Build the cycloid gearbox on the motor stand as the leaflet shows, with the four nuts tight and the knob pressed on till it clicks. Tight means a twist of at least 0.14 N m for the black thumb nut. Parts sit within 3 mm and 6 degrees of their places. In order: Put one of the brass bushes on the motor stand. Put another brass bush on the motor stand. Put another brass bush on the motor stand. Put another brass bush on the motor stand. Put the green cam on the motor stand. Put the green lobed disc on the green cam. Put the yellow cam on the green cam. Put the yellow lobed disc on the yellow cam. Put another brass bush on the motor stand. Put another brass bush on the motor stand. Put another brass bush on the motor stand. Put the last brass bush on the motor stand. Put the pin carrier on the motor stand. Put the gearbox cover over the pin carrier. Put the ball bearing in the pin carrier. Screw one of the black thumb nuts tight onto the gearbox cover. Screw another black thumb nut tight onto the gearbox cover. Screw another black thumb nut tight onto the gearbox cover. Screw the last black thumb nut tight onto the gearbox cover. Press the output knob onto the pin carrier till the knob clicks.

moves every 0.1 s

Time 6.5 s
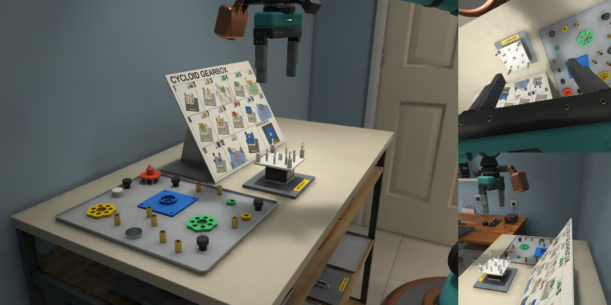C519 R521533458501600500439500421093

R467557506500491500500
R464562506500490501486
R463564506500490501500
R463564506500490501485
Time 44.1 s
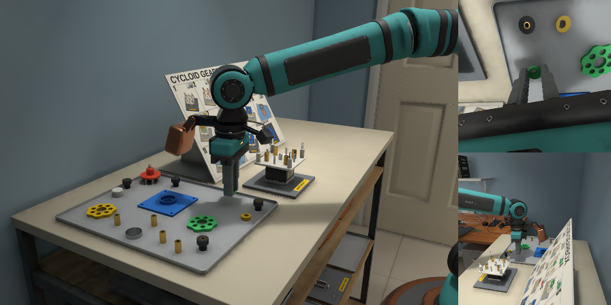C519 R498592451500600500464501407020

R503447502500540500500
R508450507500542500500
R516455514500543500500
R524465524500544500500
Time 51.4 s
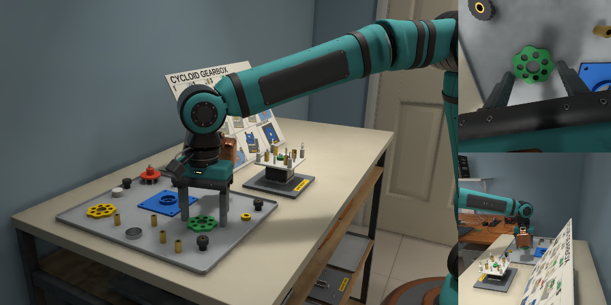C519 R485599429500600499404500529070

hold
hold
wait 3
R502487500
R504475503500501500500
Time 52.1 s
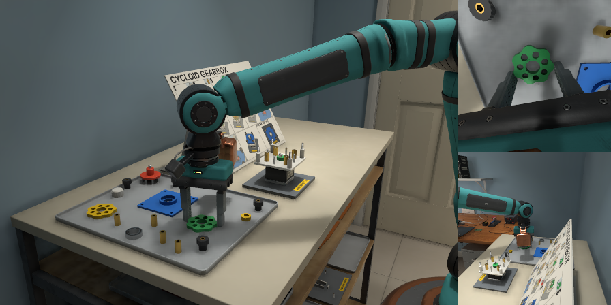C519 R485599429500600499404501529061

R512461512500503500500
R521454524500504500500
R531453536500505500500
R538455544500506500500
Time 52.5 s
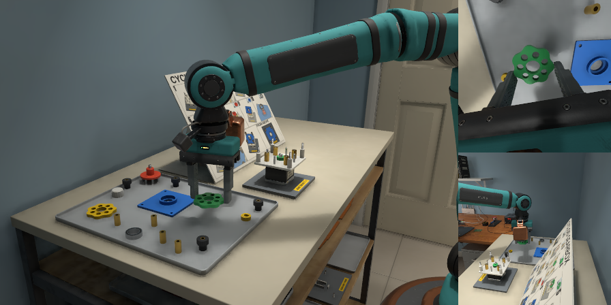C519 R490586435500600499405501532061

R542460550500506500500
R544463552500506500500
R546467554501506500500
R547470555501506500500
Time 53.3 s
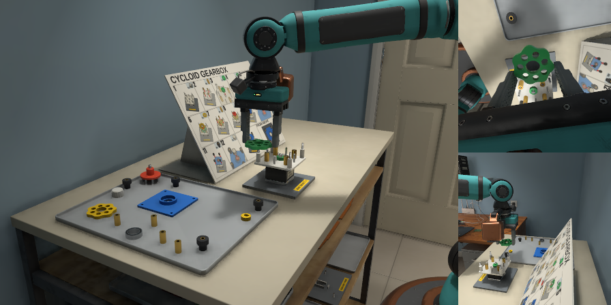C519 R517569468500600499410500545061

R544502552500506499500
R537507543501505499500
R525510529
R515509517
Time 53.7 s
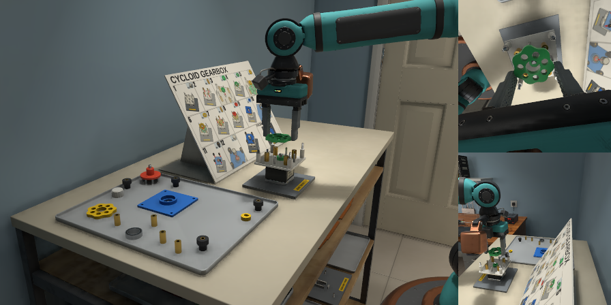C519 R529570482500600499413501550061

R508506508
hold
hold
hold
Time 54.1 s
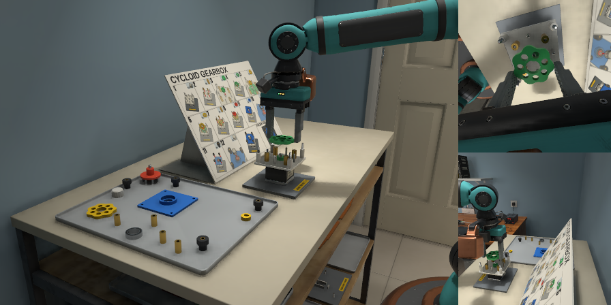C519 R531572484500600500413501550061

hold
R501508501
R501515501
R501519501
R501516500
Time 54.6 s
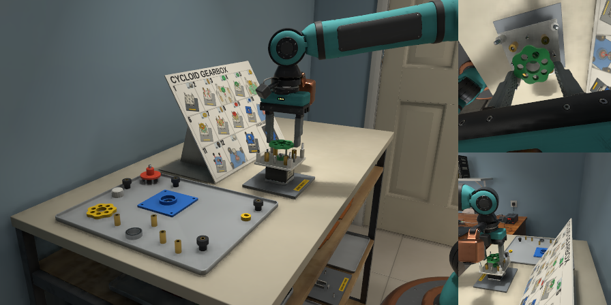C519 R531576485501600500413501550061

R501510500
R501506500
R502503500
hold
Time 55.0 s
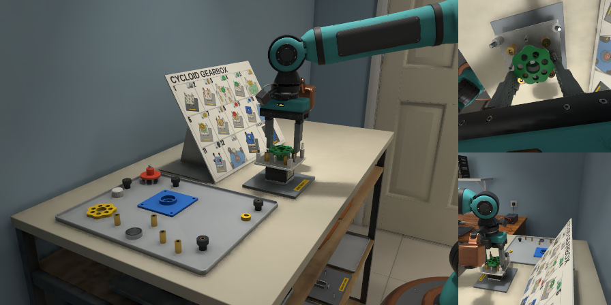C519 R531579484501600500413501550061

hold
R501499500
R501497500
hold
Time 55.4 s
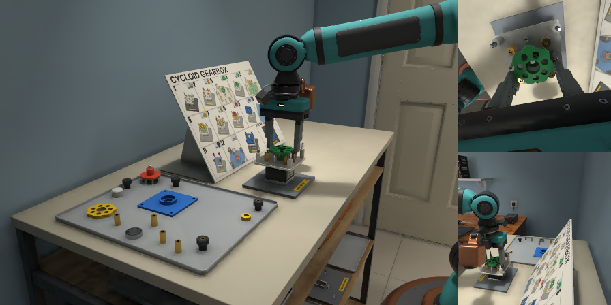C519 R531579484501600500413501550061

hold
hold
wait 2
R501500499
R501502499
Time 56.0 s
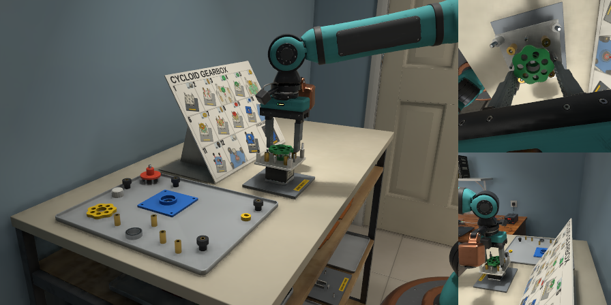C519 R531578484501600500413501550061

hold
R501501500
hold
hold
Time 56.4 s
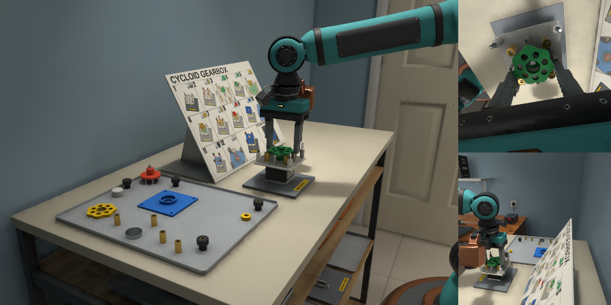C519 R531579484501600500413501550061

R502504501
R502508501
R502509501
R501506500
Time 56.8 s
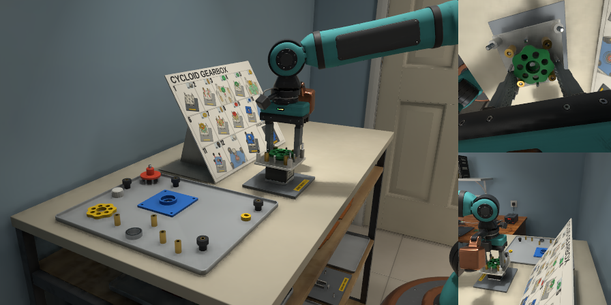C519 R531581484501600500413501550061

R501503500
R501501499
R501501499
R501501499
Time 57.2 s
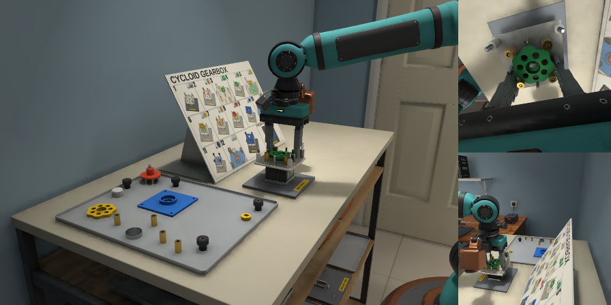C519 R531582484500600500413501550061

R501501500
R501501500
hold
hold
R501499500
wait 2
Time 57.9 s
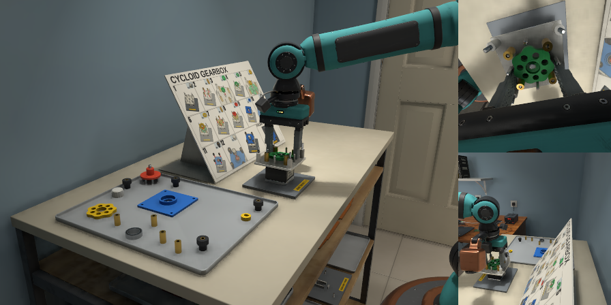C519 R531583484501600500413501550061

R502501500
R502503500
hold
R501501501500500501508
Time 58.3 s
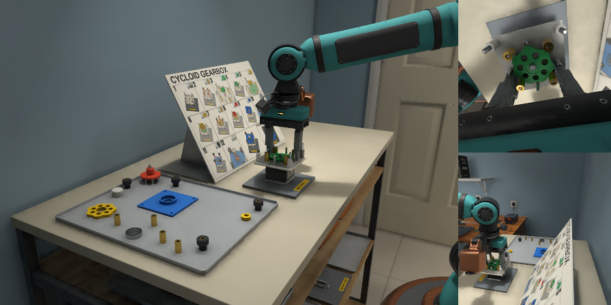C519 R531584484501600500413501550061

hold
hold
R501499500500500500500
R501498500
R501494500
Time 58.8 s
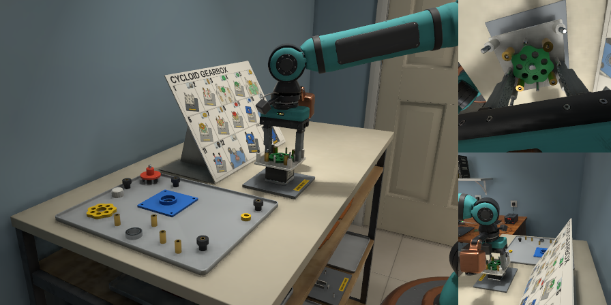C519 R531584485500600500413500550069

R502488501
R502481501
R502475499500499500500
R498467493500496500500
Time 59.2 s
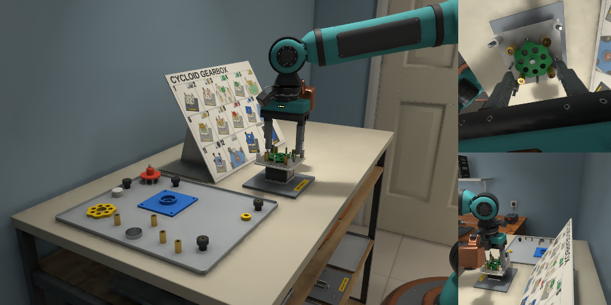C519 R531578485500600500413500549069

R494461484500491500496
R486466468500485500500
R479475454500480500493
R474488443500477500500
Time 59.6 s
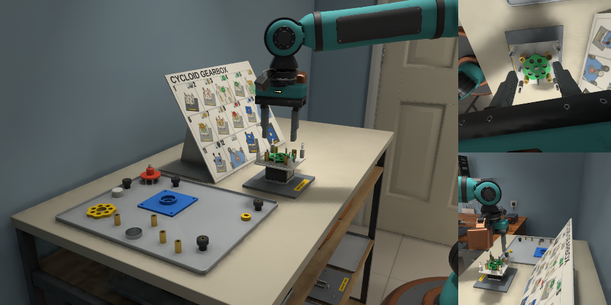C519 R526569475500600500406500535058

R472496438500475500494
R471504436499474500500
R472511436499474500493
R472519437499475500500
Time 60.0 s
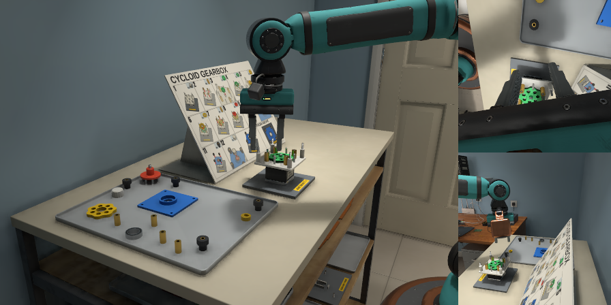C519 R517570456501600500400501508045

R474525440499475501493
R475533444499475501500
R478539450499475501494
R484542462499478500500
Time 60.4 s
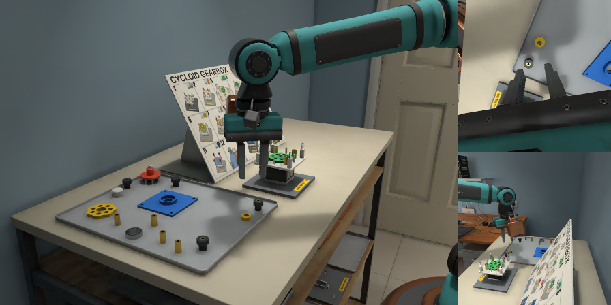C519 R509580438501600500402501481032

R490540475499482500496
R495530486
R499520493
R500511497500498501500
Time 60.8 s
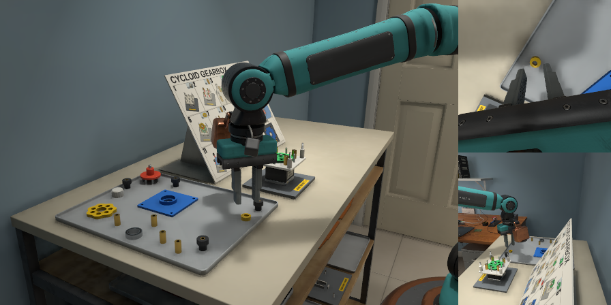C519 R506590434501600500405501469028

hold
hold
hold
hold
R501508500
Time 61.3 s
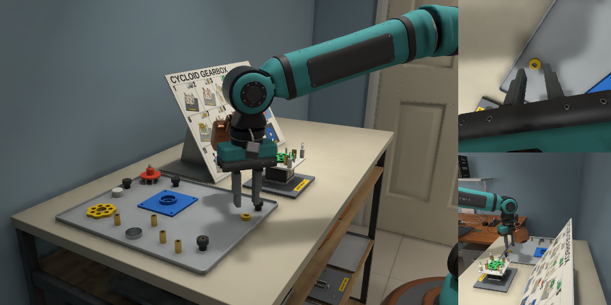C519 R506591433500600500405500469028

R501516500
R501521500
R501520500
R501514500
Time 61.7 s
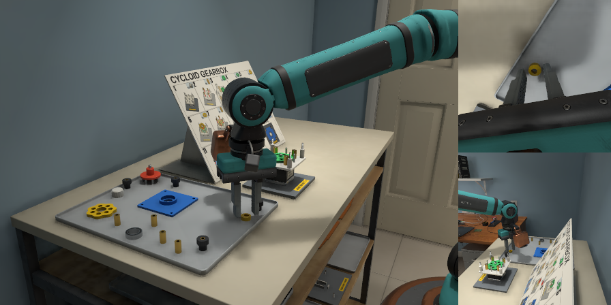C519 R506597433500600500405500469028

R501508500
hold
hold
hold
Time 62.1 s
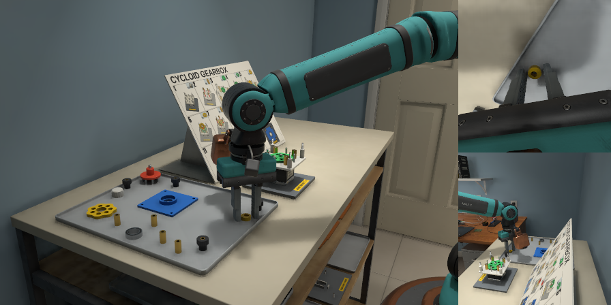C519 R506599433500600500405500469028

R501499501500500500472
hold
hold
hold
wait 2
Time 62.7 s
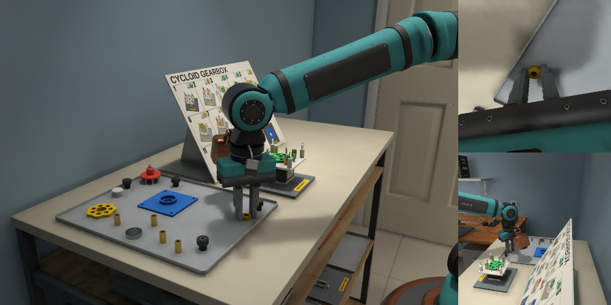C519 R506599434501600500405501469020

R502489500
R502477500
R501460500500499500500
R502447501500498500500
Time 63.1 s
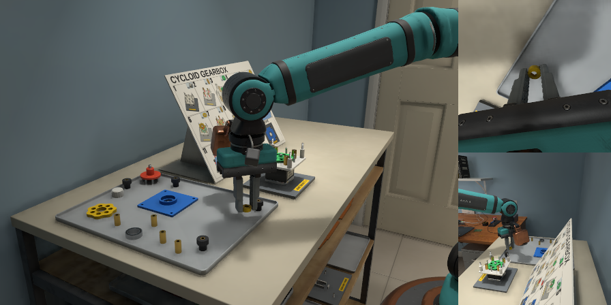C519 R506594434501600500405501469020

R505439508500497500500
R510439518500497500500
R517449533500496500500
R523461546500496500500
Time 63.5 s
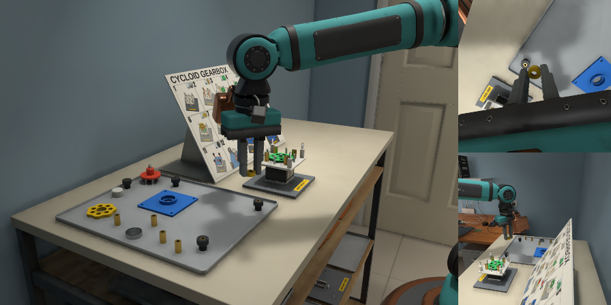C519 R509575440500600500406500465020

R527472555500496500500
R529481560500497500500
R530487563500497500500
R531492564501497500500
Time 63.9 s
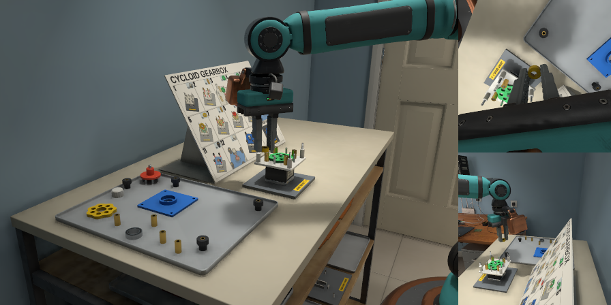C519 R518569458500600499408500462020

R531496563501497500500
R530499561501496500500
R526505552
R521508541
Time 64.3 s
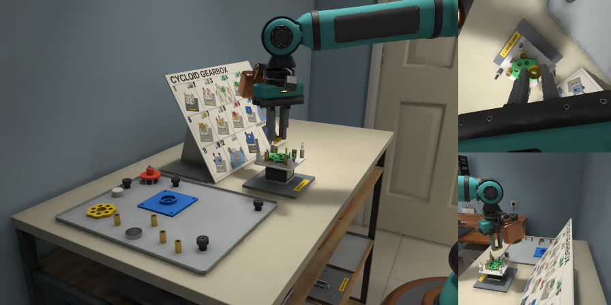C519 R526569474500600499409500459020

R514510526
R508508515501499500500
R505505507
hold
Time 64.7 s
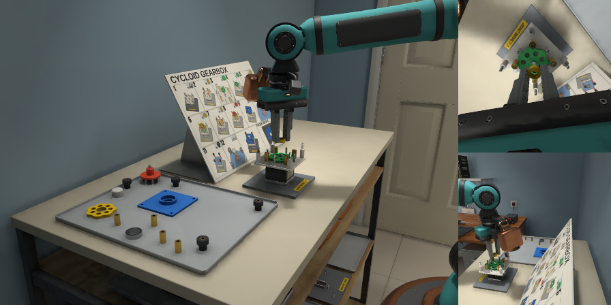C519 R529572481501600500409501458020

R502500501
hold
hold
R501508500
R500517500500501500500
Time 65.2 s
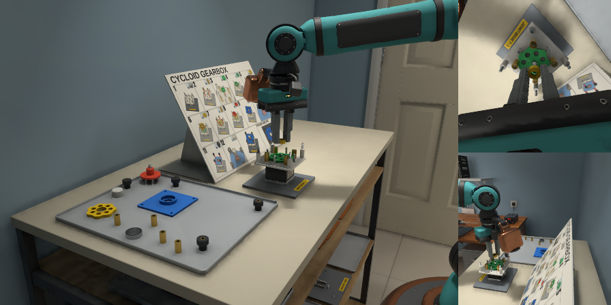C519 R529572481501600500409500458020

R500522500
R501522500
R501517500
R502512500
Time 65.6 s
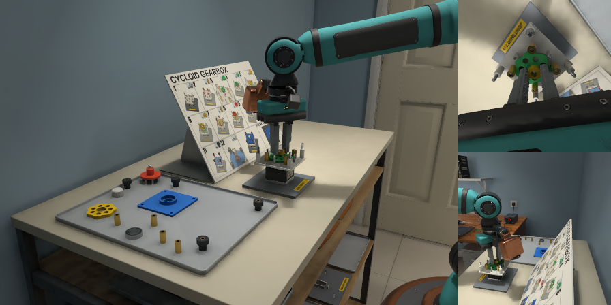C519 R529580481501600500409501458020

R502508500
hold
R501502500
hold
hold
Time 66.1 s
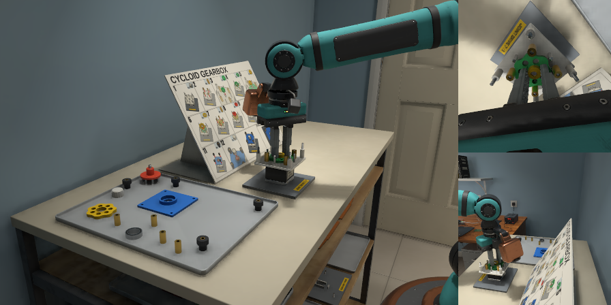C519 R529582481501600500409501458020

R501500500500500500515
R501500500500500500505
hold
hold
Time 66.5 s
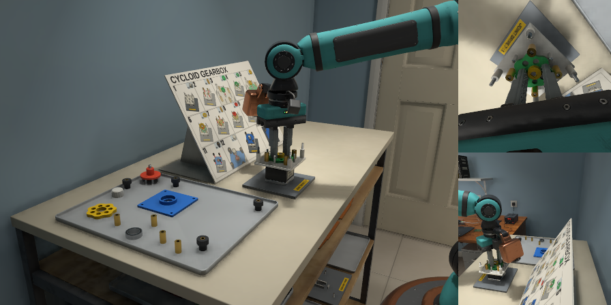C519 R529582481501600500409501458024

hold
hold
R502493500
R502483500
R496471498500497501500
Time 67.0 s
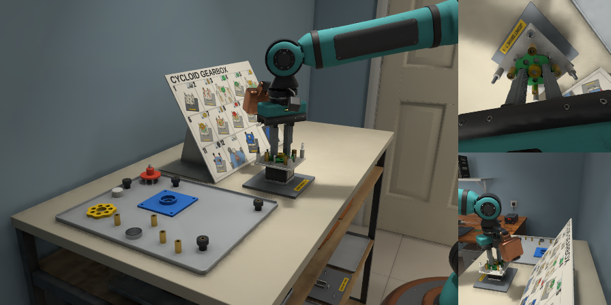C519 R529580481501600500409501458025

R486460494500493501500
R471461488500487500503
R455471481500482500500
R443484476500478500506
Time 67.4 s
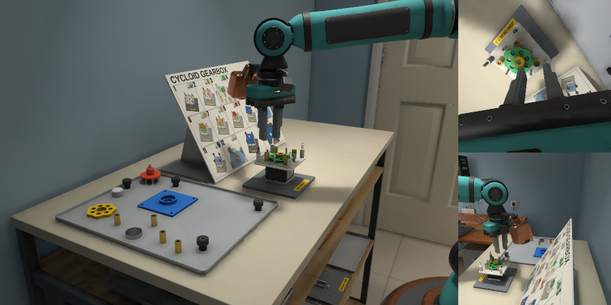C519 R522569478500600500414500449028

R437493473500476500500
R435499472500476500504
R434503472499475500500
R434507472499476500505
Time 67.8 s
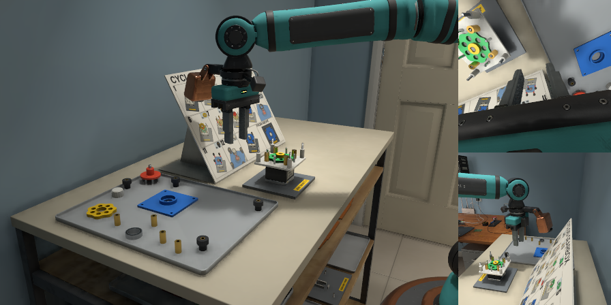C519 R501568470501600501430501428037

R434510472499476500500
R435512472500476501505
R435514472500475501500
R435515472500475501504
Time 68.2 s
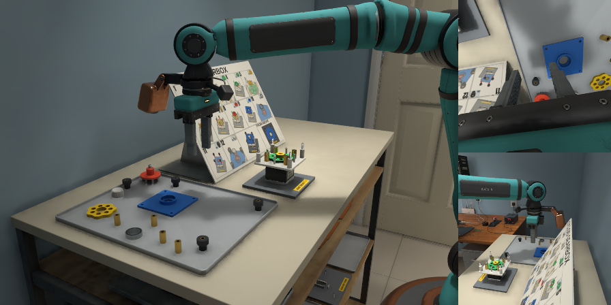C519 R478572461501600501455501411051

R435515473499476500500
R435515472499476500505
R435515473499476501500
R435515473500476501504
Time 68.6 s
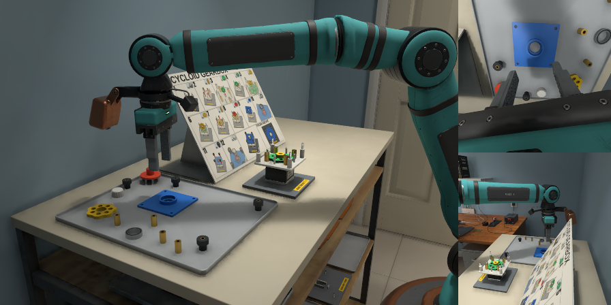C519 R460577453501600500476501403056

R435515473500476501500
R436516472500476501505
R437518473500476500500
R444520476500478500505
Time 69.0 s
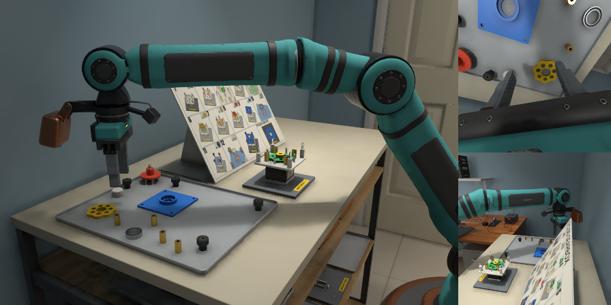C519 R437583444501600501506501400070

R456524481499481500500
R470522487499486501500
R484517493
R493510497
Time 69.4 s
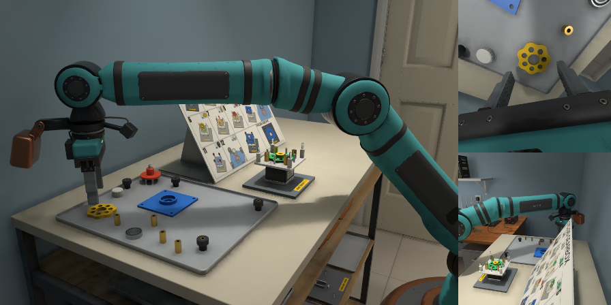C519 R427590440500600500520500402070

R498505499
R500501500500500500503
hold
R501499500
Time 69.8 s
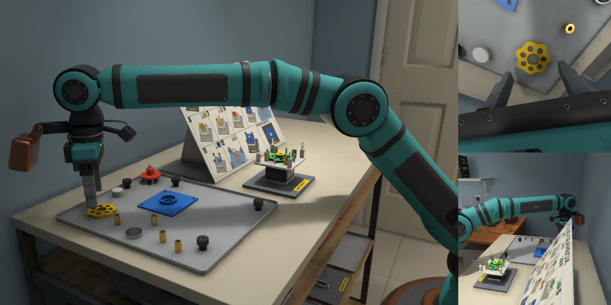C519 R426591440500600500521500402073

hold
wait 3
R502507501
R502516501
R502521501
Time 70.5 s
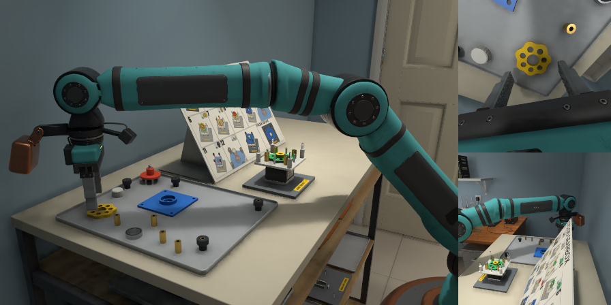C519 R426593440500600500520500402073

R501520500
R501514500
hold
hold
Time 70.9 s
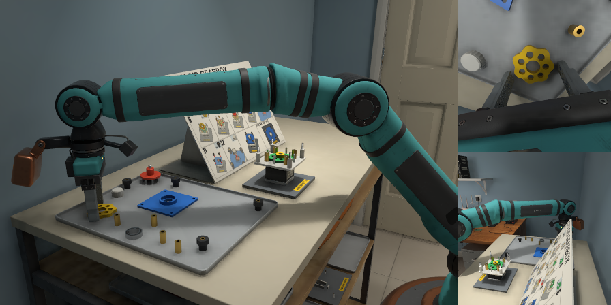C519 R426599440501600500520500402073

hold
hold
R501499500500500500486
hold
hold
